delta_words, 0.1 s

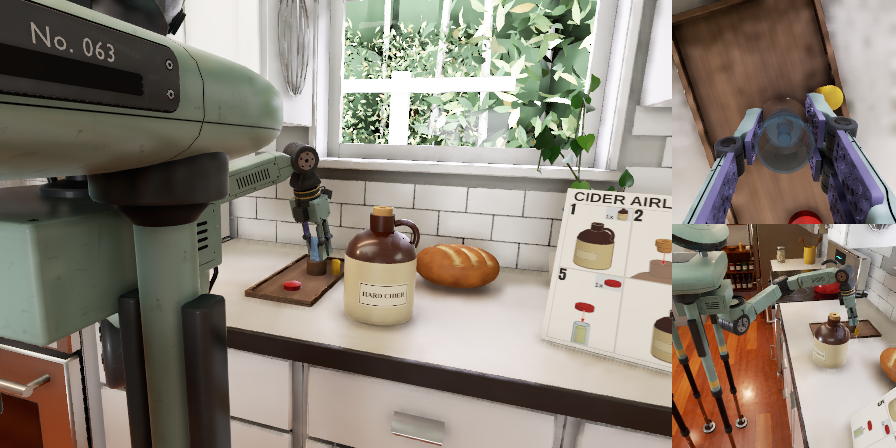R -38 268 1025, 18 95 25, 81 0 -58, 34. Base. Camera 338, 1 19 98, 100 -3 0

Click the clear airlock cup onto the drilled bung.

R up 12 tipaway 0 close 16 B500500500
